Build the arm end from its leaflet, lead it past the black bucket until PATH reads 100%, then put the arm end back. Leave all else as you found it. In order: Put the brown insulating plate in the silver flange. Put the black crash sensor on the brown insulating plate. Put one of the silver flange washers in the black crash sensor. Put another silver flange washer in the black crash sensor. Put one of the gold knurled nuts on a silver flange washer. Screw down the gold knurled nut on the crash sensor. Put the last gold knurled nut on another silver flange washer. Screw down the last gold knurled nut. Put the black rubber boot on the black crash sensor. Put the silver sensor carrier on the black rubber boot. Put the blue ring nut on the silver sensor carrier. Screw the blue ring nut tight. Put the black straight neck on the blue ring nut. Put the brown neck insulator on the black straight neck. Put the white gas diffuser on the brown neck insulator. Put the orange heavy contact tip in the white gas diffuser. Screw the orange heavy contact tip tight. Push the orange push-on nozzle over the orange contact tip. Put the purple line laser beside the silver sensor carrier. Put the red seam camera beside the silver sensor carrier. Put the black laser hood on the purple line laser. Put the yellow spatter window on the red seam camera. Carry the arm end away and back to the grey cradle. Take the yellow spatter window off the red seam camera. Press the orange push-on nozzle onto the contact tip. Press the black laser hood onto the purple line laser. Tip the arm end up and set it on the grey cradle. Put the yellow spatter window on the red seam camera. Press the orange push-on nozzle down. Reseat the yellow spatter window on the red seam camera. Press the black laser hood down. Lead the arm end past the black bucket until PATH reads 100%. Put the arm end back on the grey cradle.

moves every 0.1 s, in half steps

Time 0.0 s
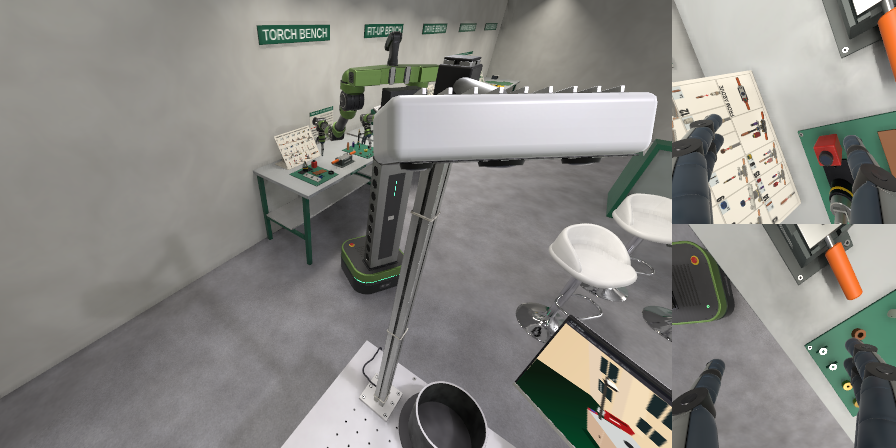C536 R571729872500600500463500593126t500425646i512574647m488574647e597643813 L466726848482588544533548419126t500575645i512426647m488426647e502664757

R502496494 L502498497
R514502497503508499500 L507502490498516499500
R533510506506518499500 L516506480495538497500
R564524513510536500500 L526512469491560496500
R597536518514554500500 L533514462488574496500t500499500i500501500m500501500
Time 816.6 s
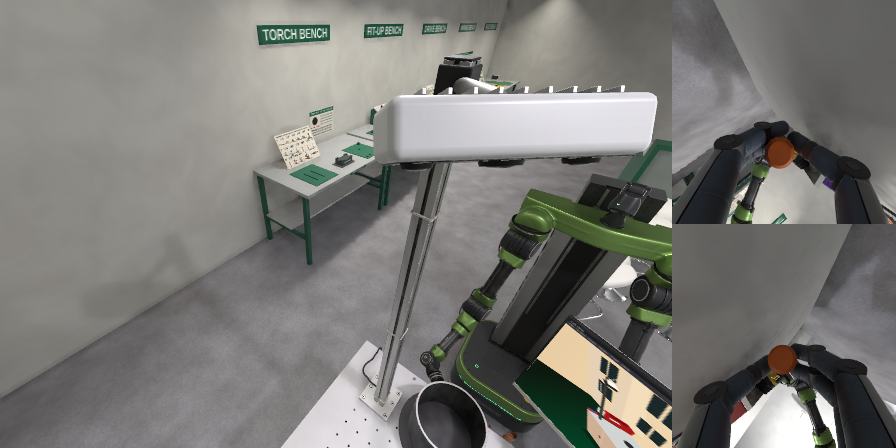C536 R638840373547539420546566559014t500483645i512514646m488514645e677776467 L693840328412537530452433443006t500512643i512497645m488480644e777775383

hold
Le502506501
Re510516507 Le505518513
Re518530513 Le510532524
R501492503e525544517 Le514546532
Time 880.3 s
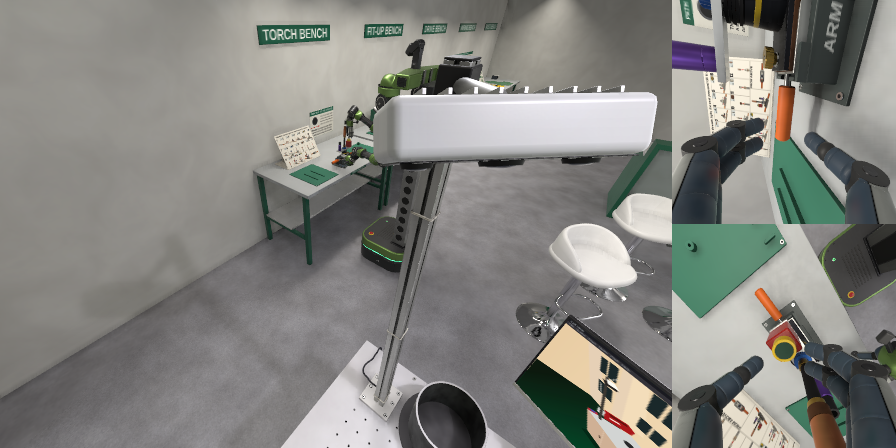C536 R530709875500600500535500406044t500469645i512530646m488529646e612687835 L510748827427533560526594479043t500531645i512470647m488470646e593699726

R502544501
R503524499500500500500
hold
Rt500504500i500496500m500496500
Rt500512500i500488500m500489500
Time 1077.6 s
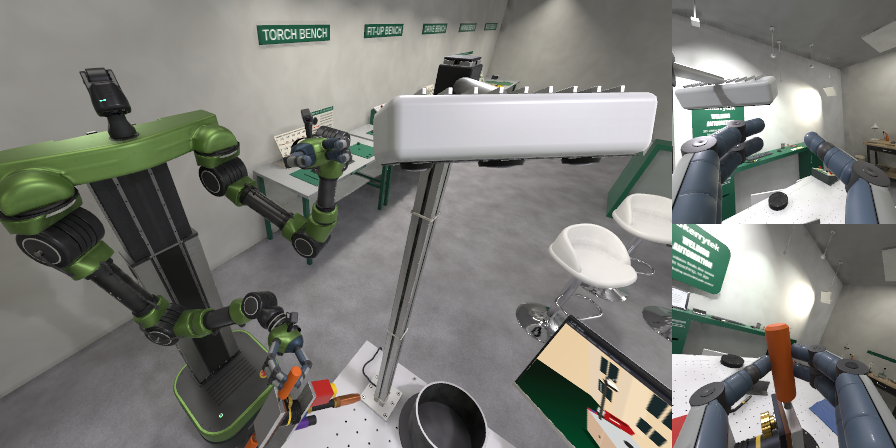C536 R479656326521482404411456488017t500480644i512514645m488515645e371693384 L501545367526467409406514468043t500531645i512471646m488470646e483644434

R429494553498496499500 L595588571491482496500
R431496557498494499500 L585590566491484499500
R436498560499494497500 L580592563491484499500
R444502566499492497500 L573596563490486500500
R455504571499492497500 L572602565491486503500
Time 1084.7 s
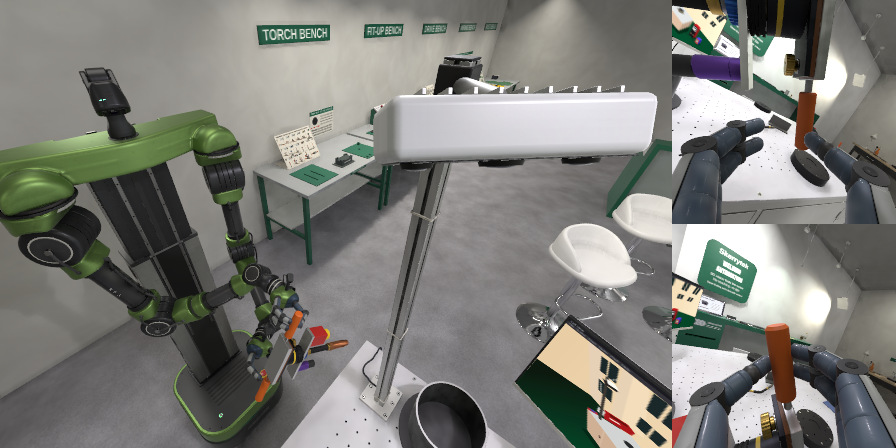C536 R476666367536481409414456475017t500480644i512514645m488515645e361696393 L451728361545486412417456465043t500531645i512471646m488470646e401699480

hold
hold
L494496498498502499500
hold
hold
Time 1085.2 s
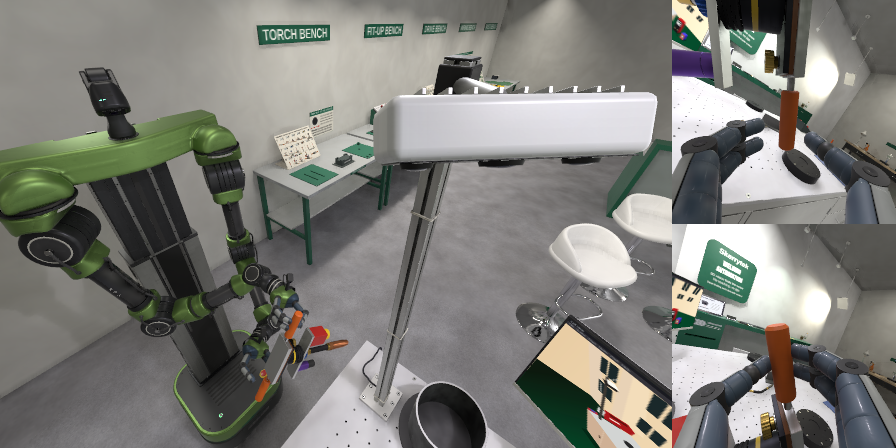C536 R476666367536481409414456475017t500480644i512514645m488515645e361696393 L448726359541484410416456469043t500531645i512471646m488470646e402699479

L497498501
hold
hold
L498494492
L503490482501500503500
L504486473501502503500
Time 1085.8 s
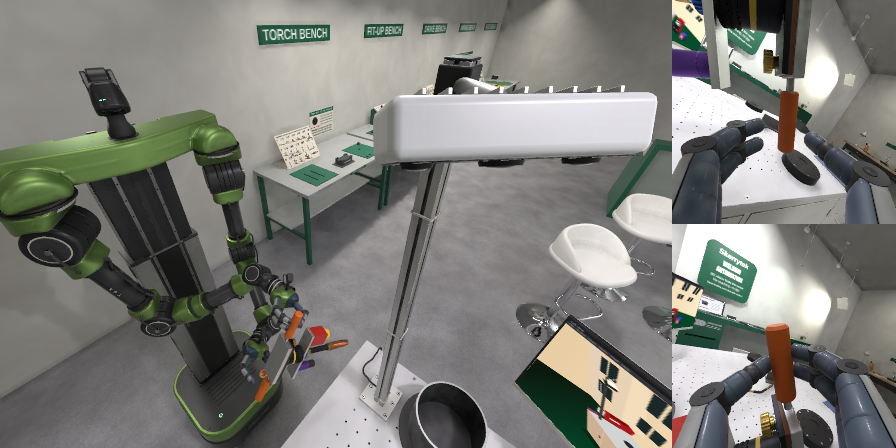C536 R476666368536481409414456475017t500480644i512514645m488515645e361696393 L448725357541484410416456469043t500531645i512471646m488470646e402699479

L506486470501502506500t500496500i500503500m500504500
L506488470i500504500
L509488470502502504500t500496500m500504500
L507490473502502504500t500497500
L506492477t500489497i500508498m500508498
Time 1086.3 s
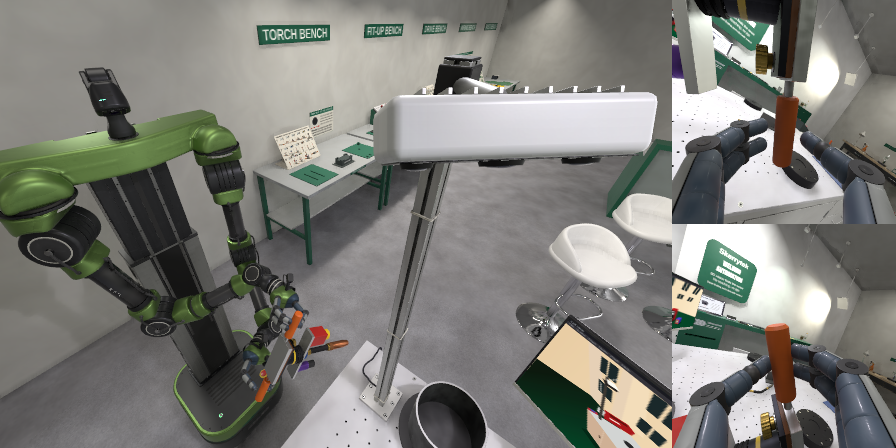C536 R476666367536481409414456475017t500480644i512514645m488515645e361696393 L450723352540486409417453470034t500526645i512475646m488475646e404700475

L504496483t500497500i500502500m500502500
L502496490t500491498i500507499m500507499
Lt500505502i500497502m500497502
Li500497501m500497501
L498498499
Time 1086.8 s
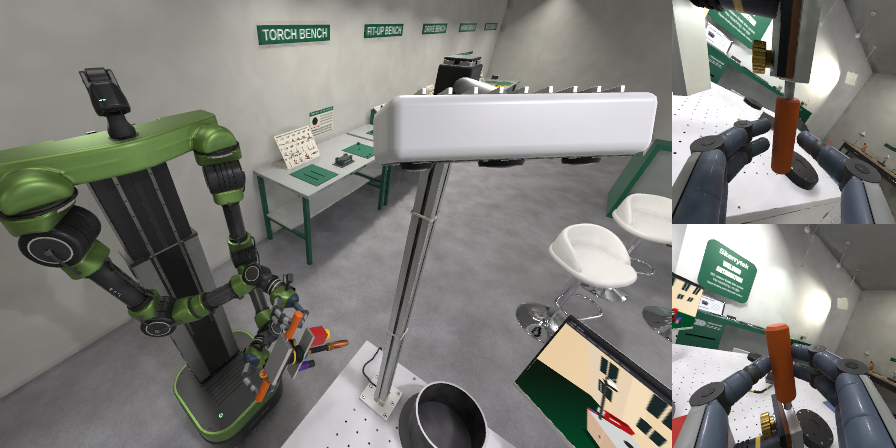C536 R476666367536481409414456475017t500480644i512514645m488515645e361696393 L451723350540487409417453470030t500524645i512477647m488477647e405700473

hold
hold
hold
hold
L493500500
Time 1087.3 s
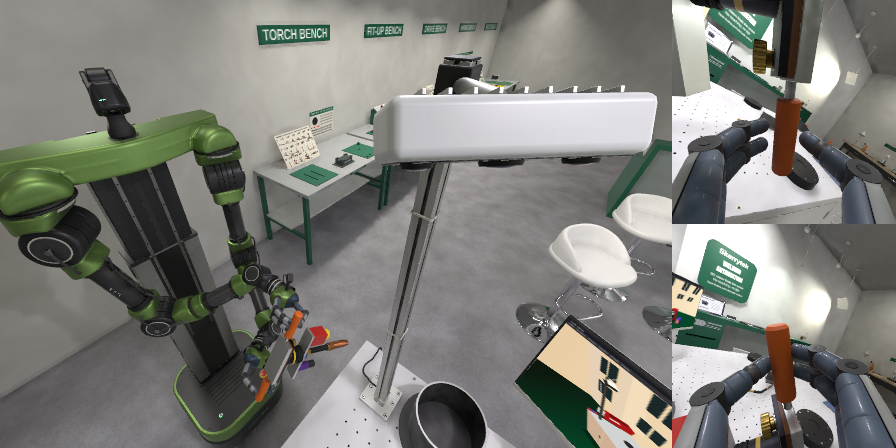C536 R476666367536481409414456475017t500480644i512514645m488515645e361696393 L451723350540487409417453470033t500525646i512475647m488475647e405700473

L492502497
L492504497
L492504497
hold
hold
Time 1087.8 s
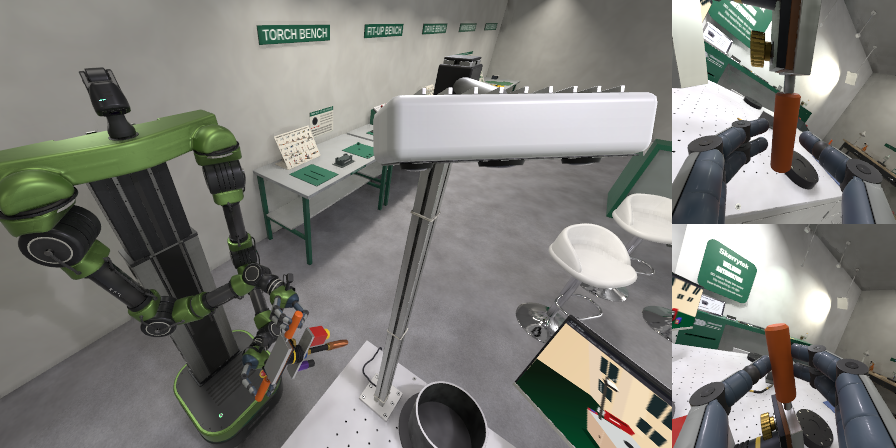C536 R476666367536481409414456475017t500480644i512514645m488515645e361696393 L450724349540487409417453470033t500525646i512475647m488475647e406700473

hold
Lt500495500i500504500m500504500
Li500505500m500505500
Lt500495500m500505500
Lt500495500i500505500m500505500
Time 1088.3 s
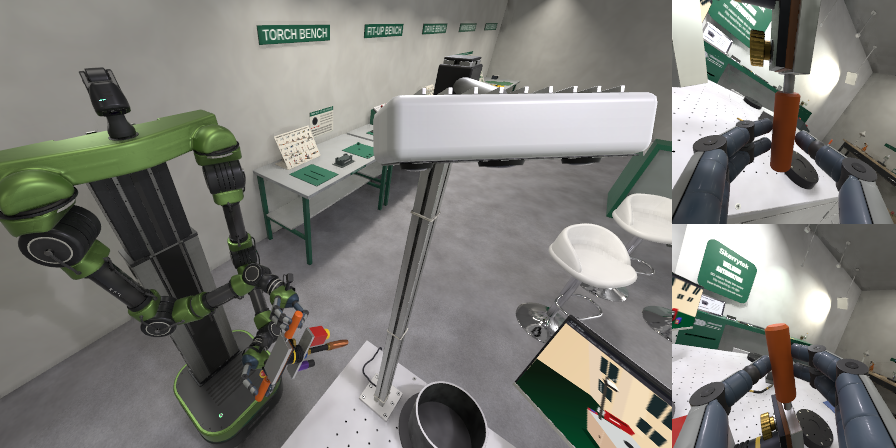C536 R476666367536481409414456475017t500480644i512514645m488515645e361696393 L450724349540487409417453470022t500520646i512480647m488480647e406700473

Lt500495500i500505500m500505500
Lt500497500i500505500m500505500
Lt500498499i500501499m500502499
Lt500494497i500503498m500504498
Lt500491497i500505498m500505498
Lt500492497
Lm500506498
Li500506498
hold
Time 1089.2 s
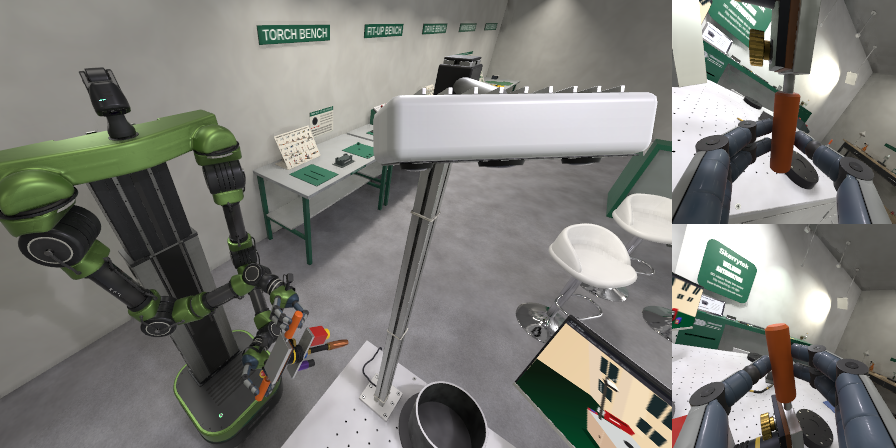C536 R476666367536481409414456475017t500480644i512514645m488515645e361696393 L450724349540487409417453470018t500517645i512482646m488482647e406700473

hold
Lt500492497i500507498m500507498
Lt500486495i500511496m500512496
Lt500484493i500513495m500513495
hold
Lm500513495
Lt500485494i500513496
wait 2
Lt500477489i500520492m500520492
Lt500472484i500525489m500525489
Lt500471484
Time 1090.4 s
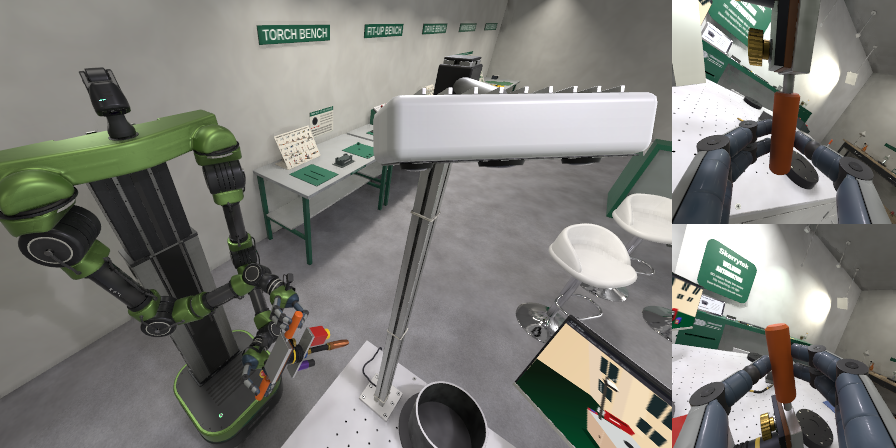C536 R476666367536481409414456475017t500480644i512514645m488514645e361696393 L450724349540487409417453470015t500515644i512483646m488483646e406700473

hold
Lm500525488
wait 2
Lt500486494i500513495m500513495
Lt500499500i500499500m500500501
Lt500501500i500498500m500498500
Lt500503500i500497500m500497500
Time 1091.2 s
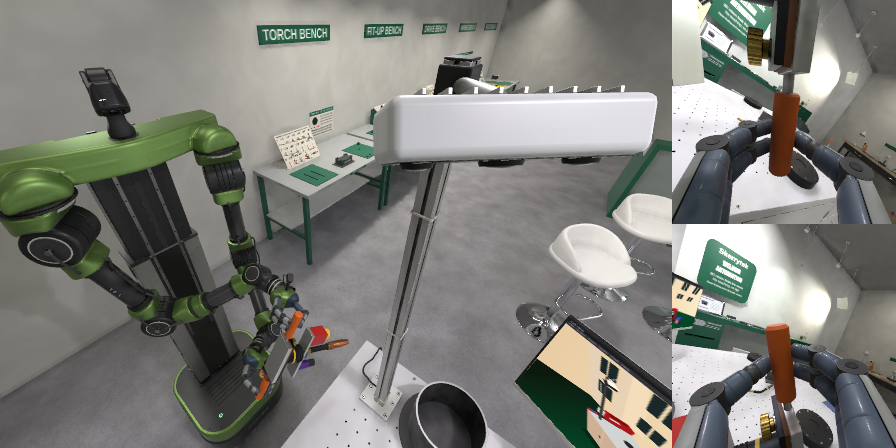C536 R476666367536481409414456475017t500480644i512514645m488514645e361696393 L450724349540487409417453470017t500516644i512481646m488482647e406700473

Lt500504500i500497500m500496500
Li500497500m500497500
hold
Lt500502500m500498500
hold
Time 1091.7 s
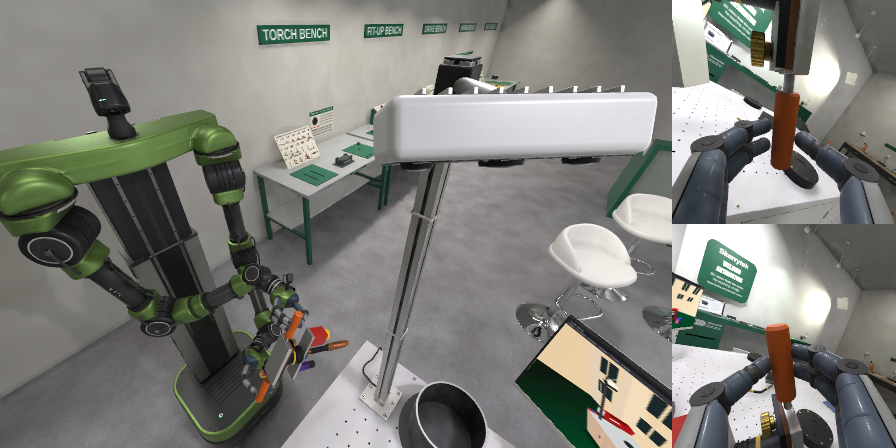C536 R476666367536481409414456475017t500480644i512514645m488515645e361696393 L450724349540487409417453470025t500520644i512478646m488478646e406700473

Lt500503501i500499500
L496498502t500503501
L494500505
L493500510
L492500512m500499500
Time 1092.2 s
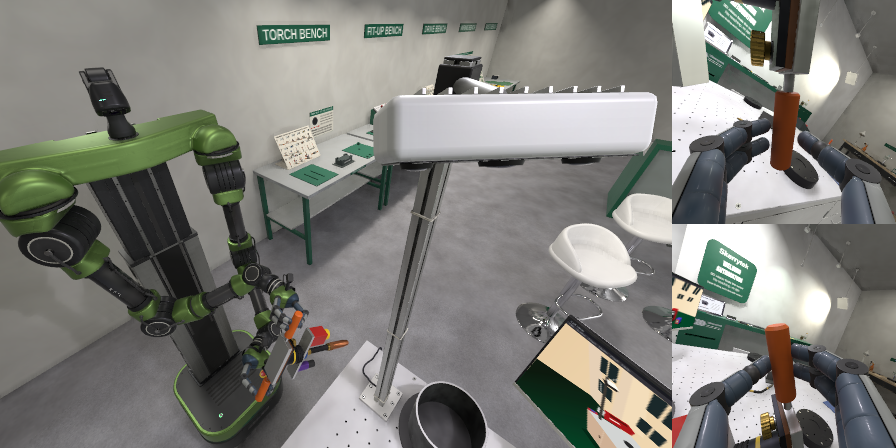C536 R476666367536481409414456475017t500480644i512514645m488515645e361696393 L450724349540487409417453470029t500524645i512477646m488477646e406700473

L492500512t500501500
hold
L495498504
hold
hold
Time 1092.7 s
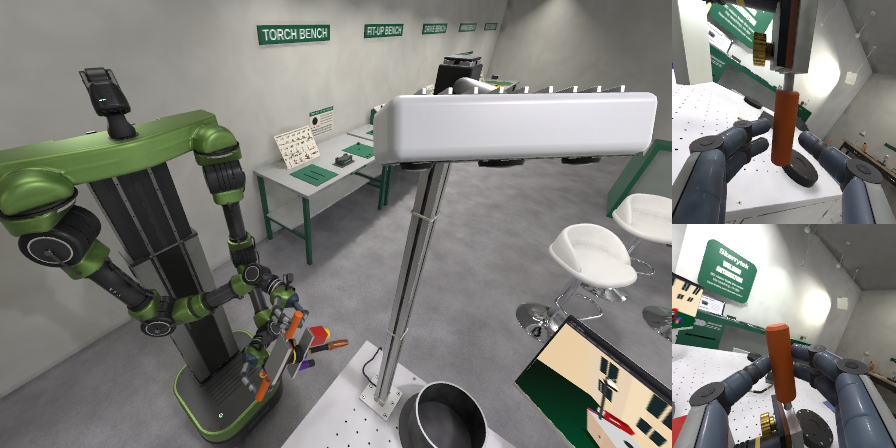C536 R476666367536481409414456475017t500480644i512514645m488515645e361696393 L449724351540487409417453470030t500524645i512477646m488476646e405700474

hold
hold
L498496499
L499496497
hold
hold
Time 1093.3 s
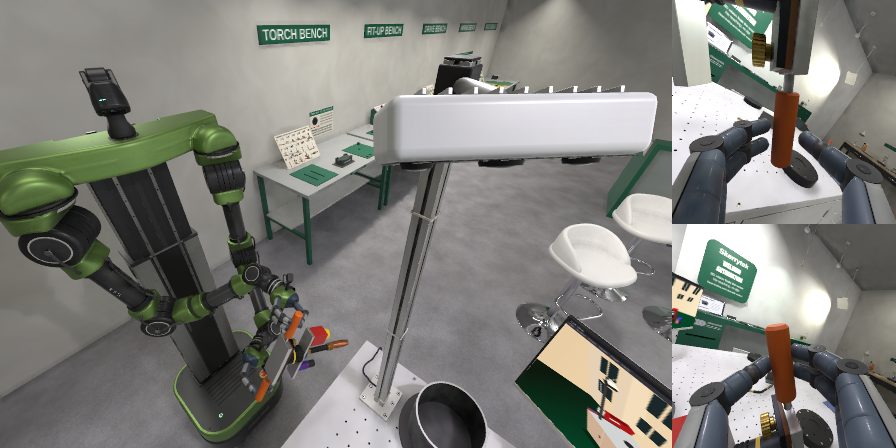C536 R476666367536481409414456475017t500480644i512514645m488515645e361696393 L450724350540487409417453470030t500524645i512477646m488476646e405700474

hold
L496498499t500497500i500503500m500504500
Lt500496500i500504500
Li500504500m500504500
Lt500496500i500504500m500505500
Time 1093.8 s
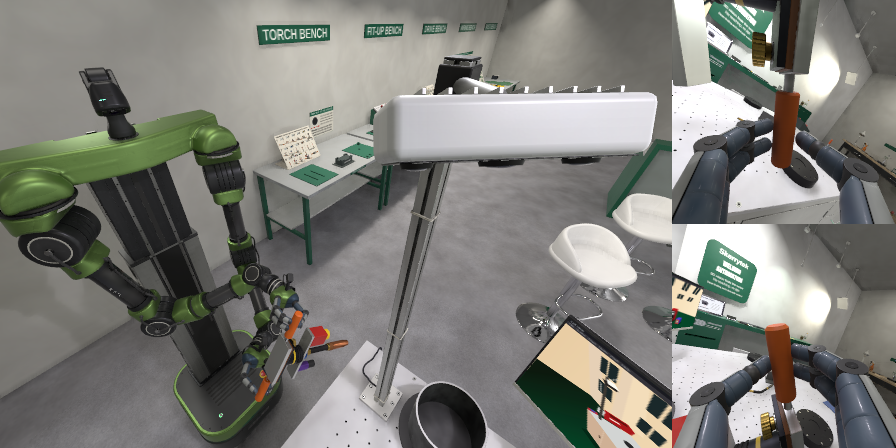C536 R476666367536481409414456475017t500480644i512514645m488515645e361696393 L450724350540487409417453470023t500521645i512480646m488480646e405700473

Lt500496500i500504500
Li500504500m500505500
R496492499501500498500 Lt500499500i500501500m500501500
Lt500496498i500503498m500503498
Lt500493497i500505498m500505498
hold
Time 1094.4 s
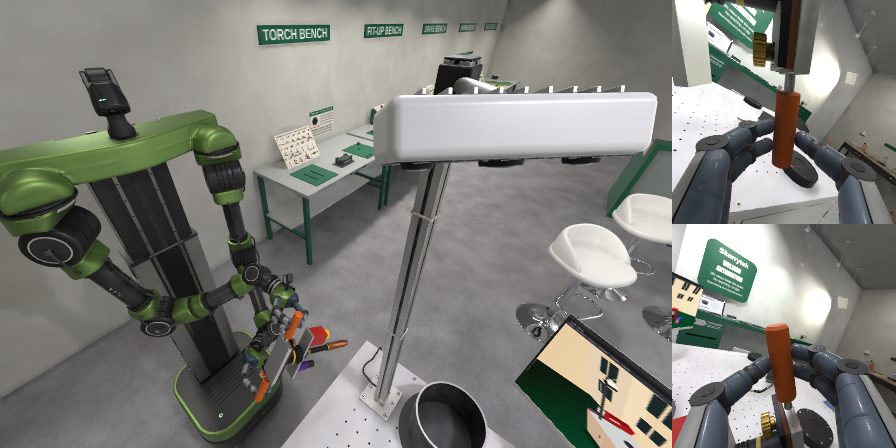C536 R476666367536482409414457475017t500480644i512514645m488515645e361696393 L450724350540487409417453470020t500519645i512482646m488482646e405700473

R497492501 Lt500493498i500506499m500506499
hold
Lm500506498
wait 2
L497498501t500489496i500509497m500509497
L498498499t500484494i500512496m500512496
Li500513495m500513495
Lt500484494
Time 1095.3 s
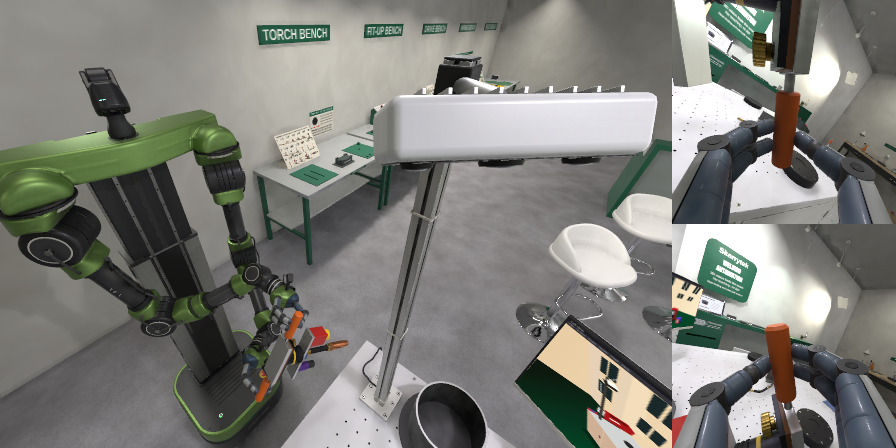C536 R476666367536482408414457475017t500480644i512514645m488515645e361696393 L450724350540487409417453470018t500518645i512483646m488483646e405700473

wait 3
Lt500477489i500519492m500520492
Lt500471484i500525489m500525489
Lt500470484
hold
Li500525488
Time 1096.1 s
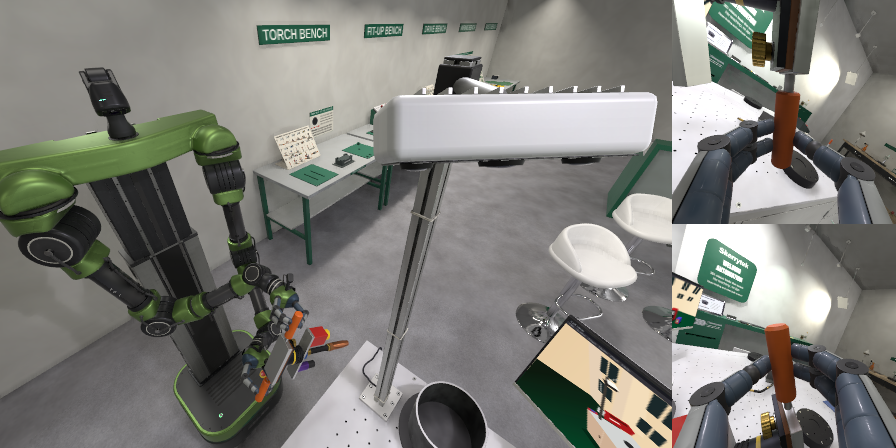C536 R476666367536482408414457475017t500480644i512514645m488515645e361696393 L450724350540487409417453470017t500517644i512483646m488483646e405700473

hold
hold
Lt500482492i500516494m500516494
Lt500497499i500503499m500503499
Lt500501500i500499500m500499500
Lt500502500i500497500m500497500
Lt500502500i500497500m500497500
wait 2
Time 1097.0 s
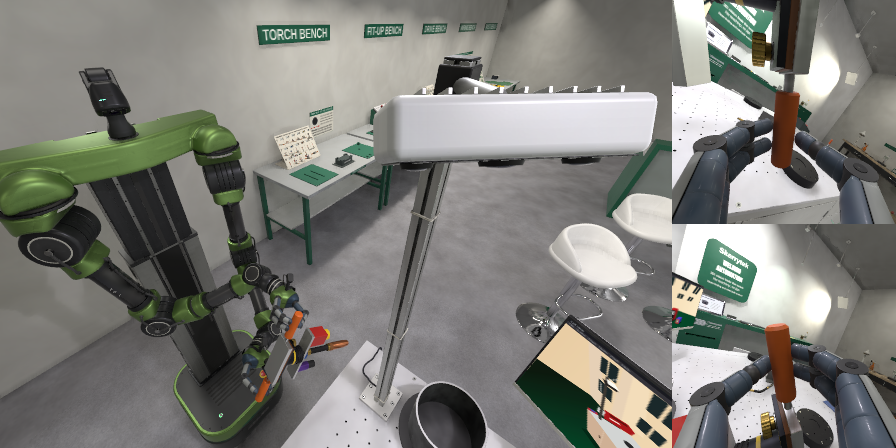C536 R476666367536482409414457474017t500480644i512514645m488515645e361696393 L450724350540487409417453470024t500521644i512479646m488479646e405700473

Lt500501500i500499500m500499500
Li500499500m500499500
L497498498t500502501
L498498496i500499500m500499500
Lt500502501
hold
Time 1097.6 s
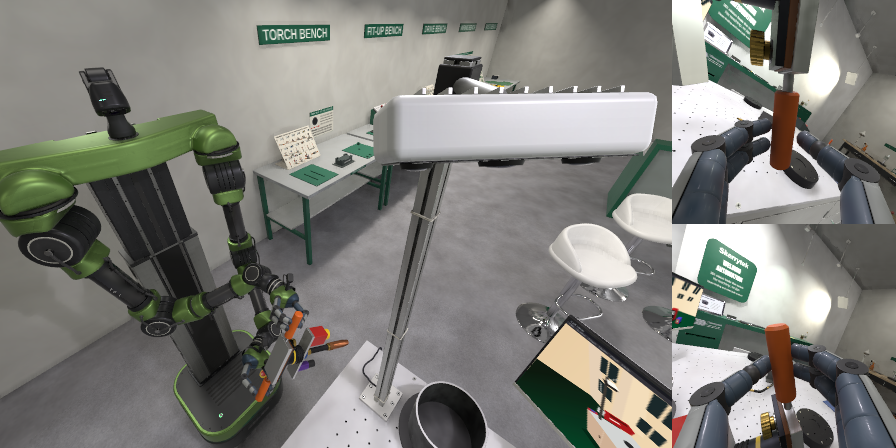C536 R476666367536482408414457474017t500480644i512514645m488515645e361696393 L450724349540487409417453470028t500523645i512478646m488478646e406700473

hold
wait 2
L496496502
L495498504
hold
hold
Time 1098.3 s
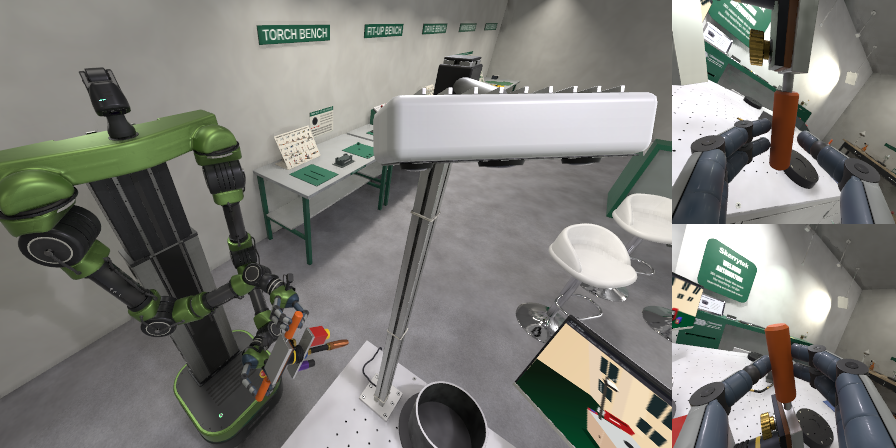C536 R476666367536482408414457474017t500480644i512514645m488515645e361696393 L450724349540487409417453470028t500523646i512478646m488478647e406700473

Lt500496500i500504500m500504500
Lt500495500i500505500m500505500
Lt500495500
Lt500495500i500505500m500505500
Lt500498499i500501499m500501499
Lt500495498i500504499m500504499
Lt500492497i500506498m500506498
hold
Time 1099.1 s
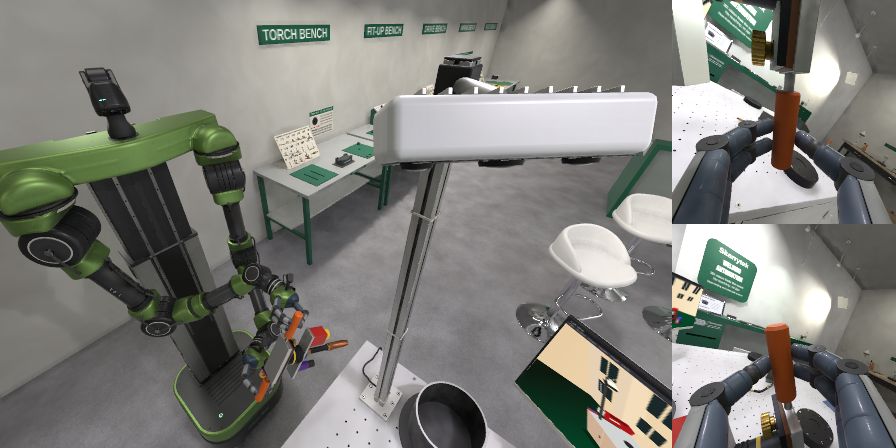C536 R476666367536482408414457475017t500480644i512514645m488515645e361696393 L450724349540487409417453470020t500519645i512482647m488482647e405700473

hold
Li500506498m500506498
Lt500490496i500508497m500508497
Lt500484494i500513496m500513496
Lt500483493i500513495m500513495
hold
Li500513495m500513495
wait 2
Lt500481491i500516494m500516494
Lt500471485i500524490m500524490
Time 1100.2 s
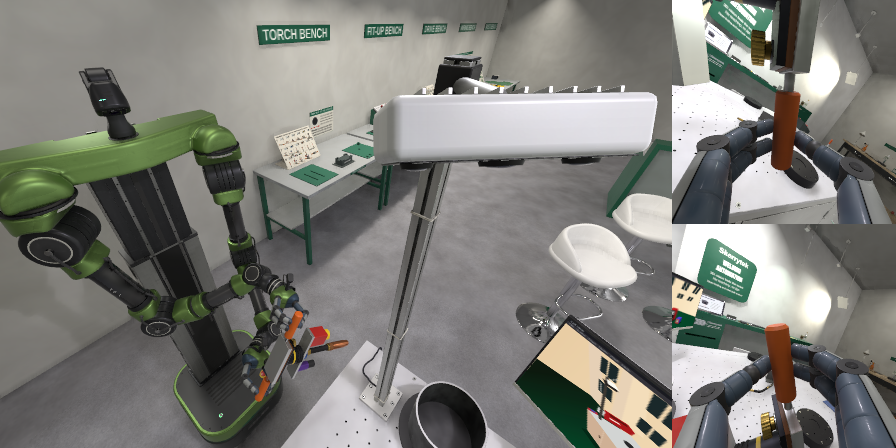C536 R476666367536482408414457475017t500480644i512514645m488515645e361696393 L450724349540487409417453470018t500517645i512482646m488482646e405700473

Lt500470483i500525489m500525489
hold
hold
B500501502
B501502507
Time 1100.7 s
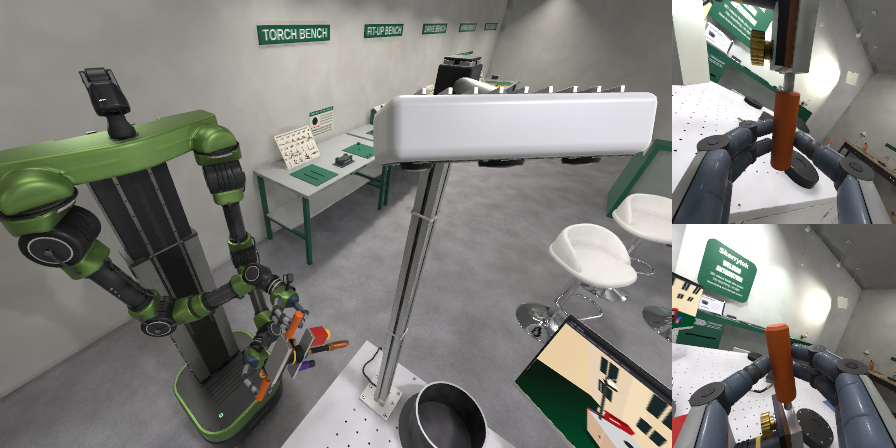C536 R476666368536482409414457474017t500480644i512514645m488515645e361696393 L450724350541487409417453470017t500517644i512482646m488482646e405700473

B502504515
B503506524
B504509532
B504511540
B505514548
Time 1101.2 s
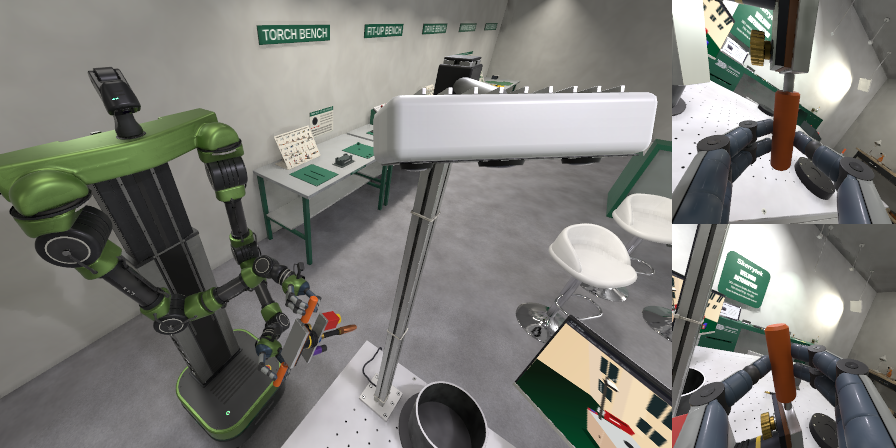C536 R487666383546482413417457465017t500480644i512514645m488515645e369696396 L463724362550487414421453461017t500516644i512482646m488482646e406700479

L498496503 B506515555
B507517561
B507519567
B507521572
Lt500471484i500526488m500526488 B508521577
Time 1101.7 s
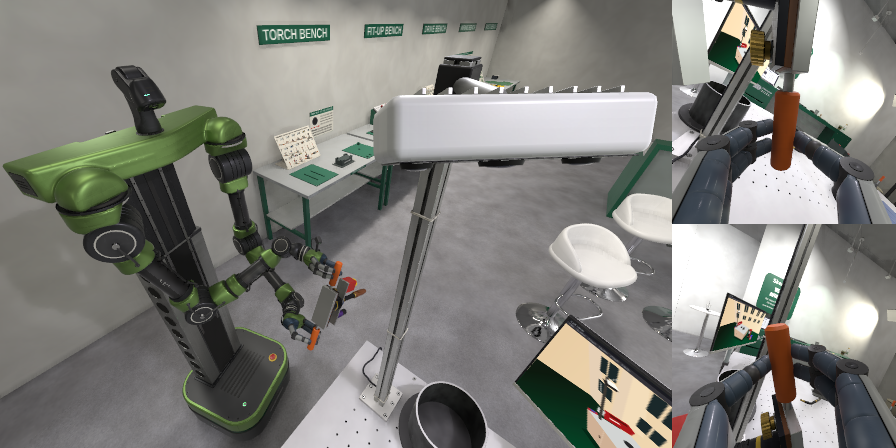C536 R506666420564482426427457447017t500480644i512514645m488515645e387696405 L487724395568487428432453444017t500516644i512482646m488482646e404700495

B508522581
B508524584
B508525586
B509525588
B509524589
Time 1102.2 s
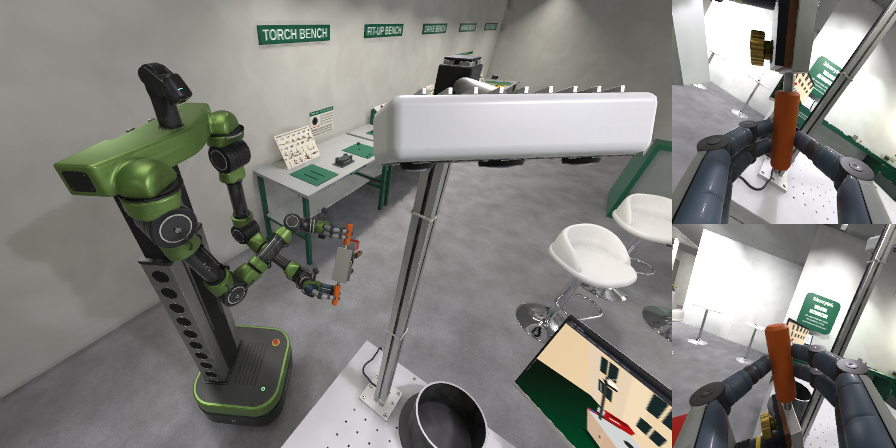C536 R516666474584482449446457428017t500480644i512514645m488515645e407696423 L506724444587487452452453426017t500516644i512483646m488482646e397700514

B509525589
B508525588
B508524586
B508523583
B508522579
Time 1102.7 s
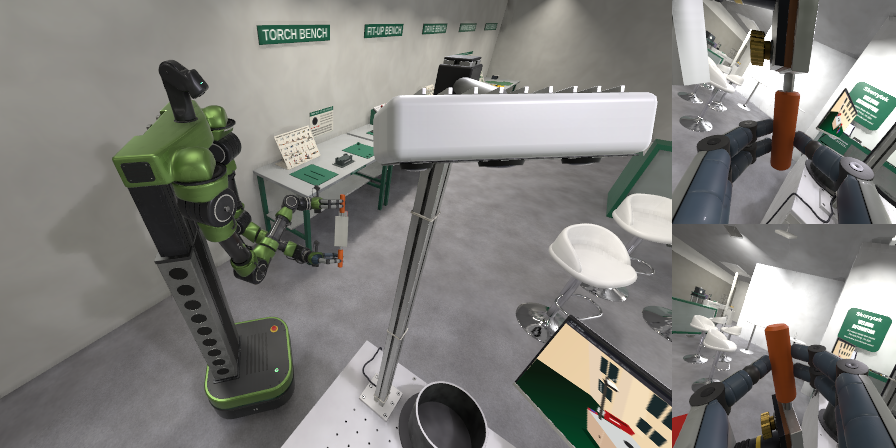C536 R509666528595482476471457415017t500480644i512514645m488515645e421696447 L508724497597487480476453415017t500516644i512483646m488482646e383700531

R496492495501498498500 B508521575
B507520571
B507518566
B506516559
B506514552
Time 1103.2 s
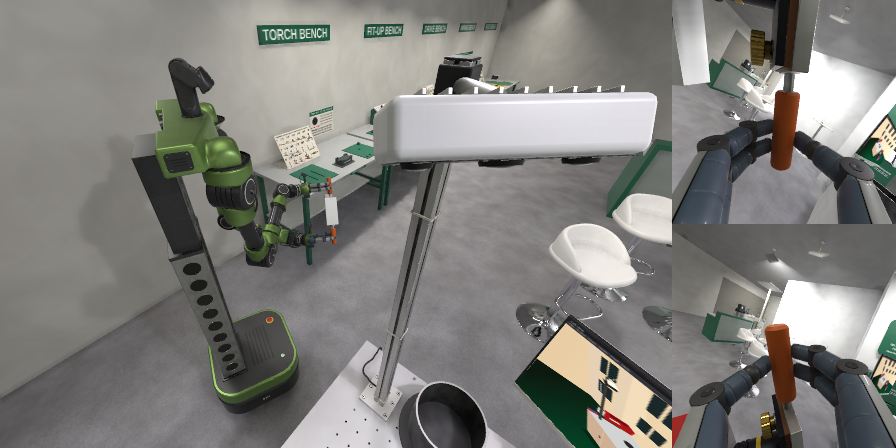C536 R492666567598482500492457410017t500480644i512514645m488515645e426696468 L500724537599487504497453412017t500516644i512483646m488482646e369700540

B505513545
B504511538
R501492496 B503508529
B502506521
B502503513
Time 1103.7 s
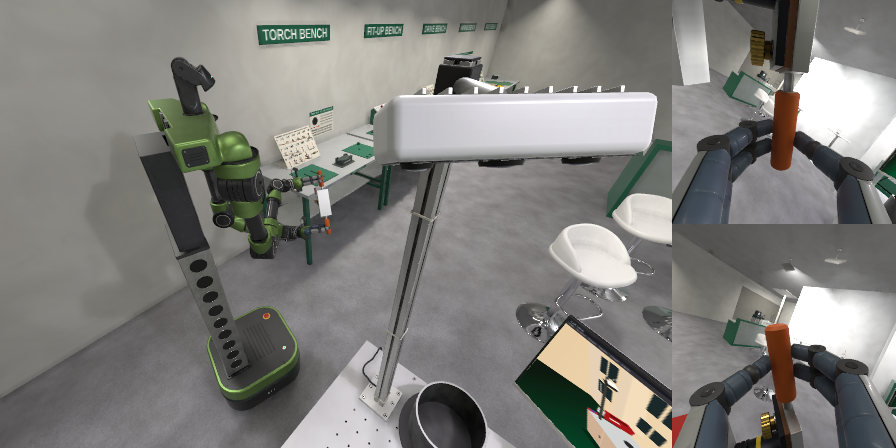C536 R481666584598482511502457410017t500480644i512514645m488515645e427696479 L492724555598487515507453412017t500516644i512483646m488482646e361700544

Lt500472485 B502501506
B508499502
B518498503
B531497506
R508498503500500500500 B542497509
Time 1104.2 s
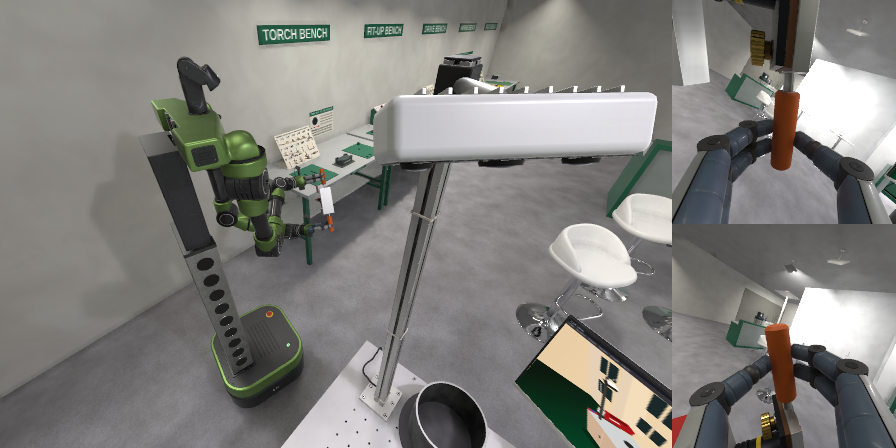C536 R486666590597481513503457410017t500480644i512514645m488515645e433696484 L498724560598487516508453412017t500517644i512483646m488483646e366700547

B550497511
R506496502 B555496513
B558495513
B557495513
B554496512
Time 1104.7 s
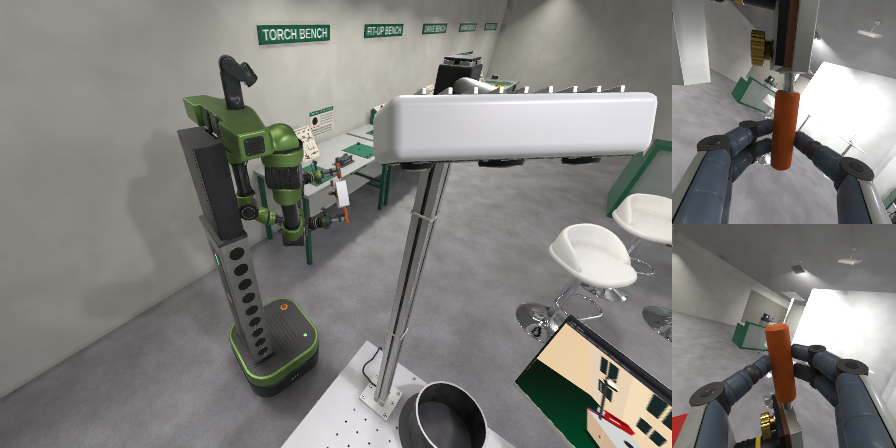C536 R508666610597482517507456410017t500480644i512514645m488514645e456696501 L520724581597487521512453413017t500517644i512483646m488483646e387700561

B548497511
B540497509
B529498507
B518498504
hold
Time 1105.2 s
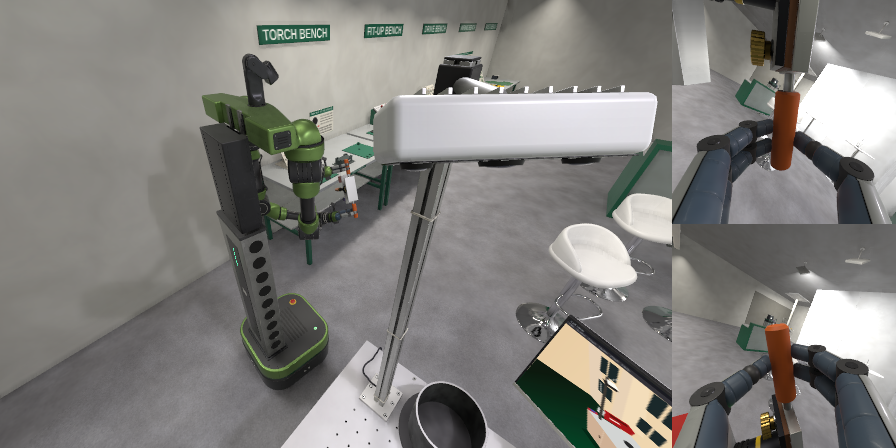C536 R518666622596482519510456411017t500480644i512514645m488514645e471696513 L531724593596487523515453413017t500517644i512483646m488483646e400700571

hold
B500500500
B502500500
B504500501
B506500501
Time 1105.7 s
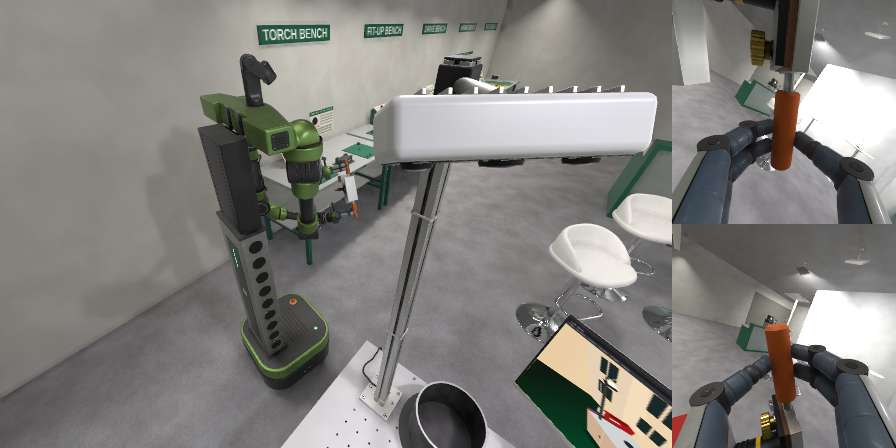C536 R518666622596482519510457410017t500480644i512514645m488515645e472696514 L531724594596487523515453413017t500517644i512483646m488483646e402700572

B507500502
L498496496500502500500 B508499502
L496496495 B508499502
B508499502
B509499502
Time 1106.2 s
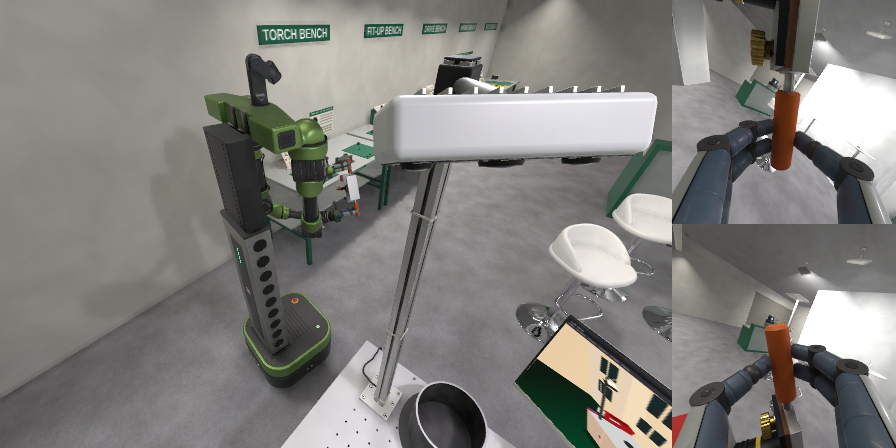C536 R521666625596482520510457411017t500480644i512514645m488515645e476696516 L534724597596487523515453413017t500517644i512483646m488483646e404700574

L498498499 B510499502
B510499502
B511499502
B511499502
B511499503
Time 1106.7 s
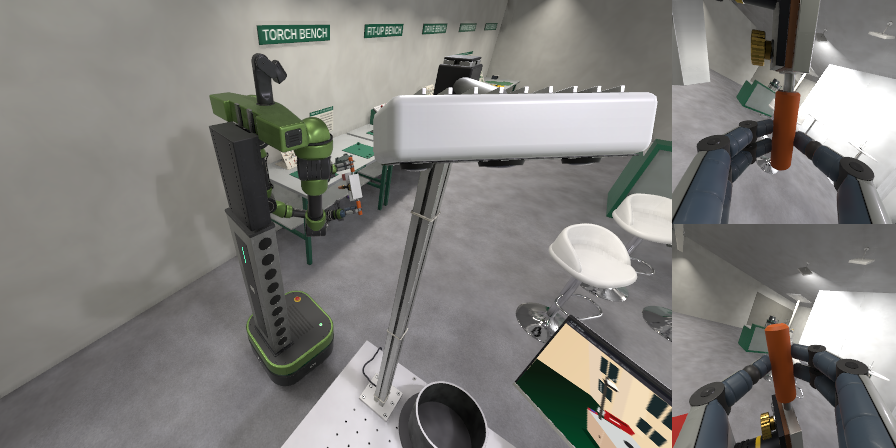C536 R525666629596482521511457411017t500480644i512514645m488514645e480696520 L538724601596487524515453413017t500517644i512483646m488483646e408700577

B511499503
B512499503
B512499502
B511499502
Lt500472486i500527487m500527487 B510499502
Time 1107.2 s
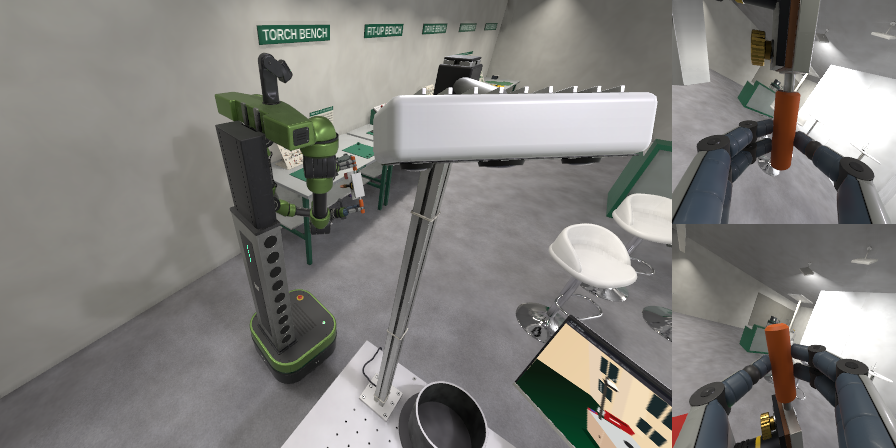C536 R528666634596482522512456411017t500480644i512514645m488514645e485696524 L542724605596487525516453413017t500517644i512483646m488483646e413700580

B510500502
B510500502
B509499502
B508499502
B507499502
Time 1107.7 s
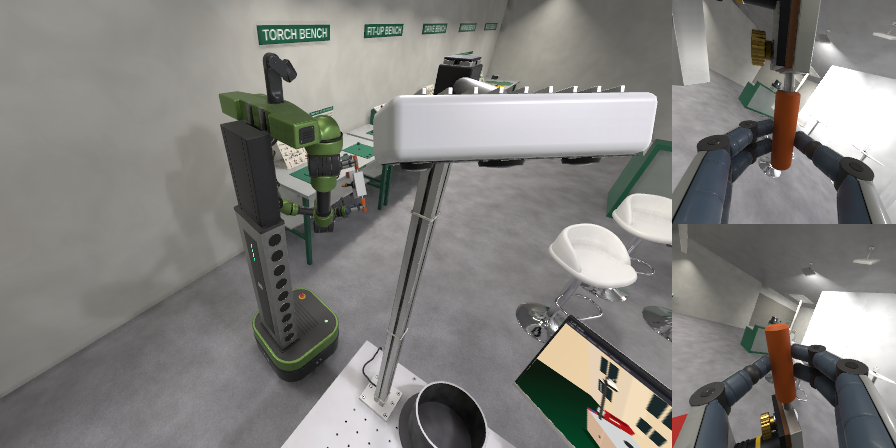C536 R531666637596482522513456411017t500480644i512514645m488515645e488696527 L545724609596487526517453413017t500517644i512483646m488483646e416700583

B507500502
B506499501
B505500501
hold
B502500501
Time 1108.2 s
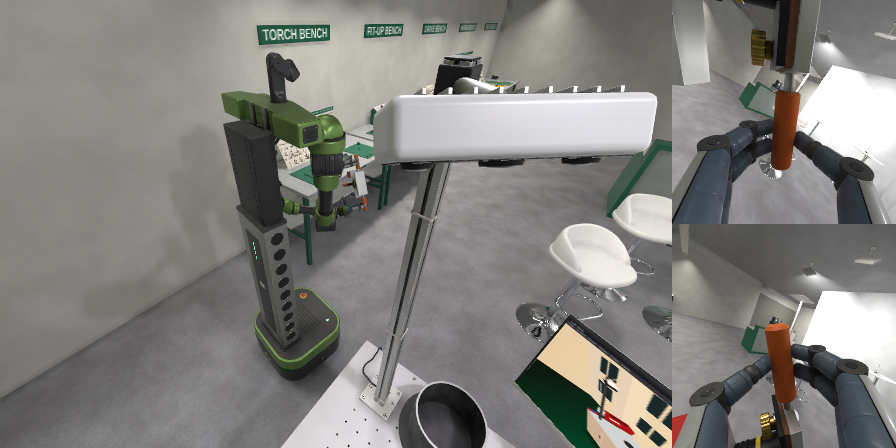C536 R533666639596482523513456411017t500480644i512514645m488515645e491696529 L547724611596487526517453414017t500517644i512483646m488483646e418700585

hold
hold
hold
B501500500
hold
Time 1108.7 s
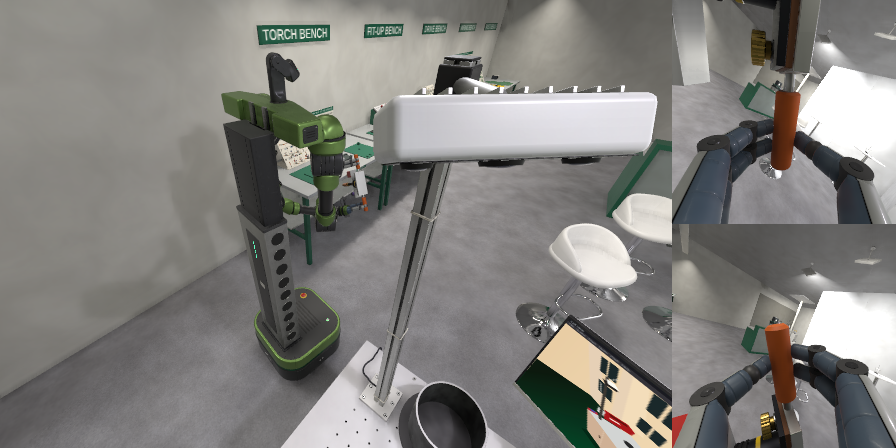C536 R533666639596482523513457411017t500480644i512514645m488515645e491696529 L547724611596487526517453414017t500517644i512483646m488483646e418700585

B502500500
hold
B503500501
hold
B503499501
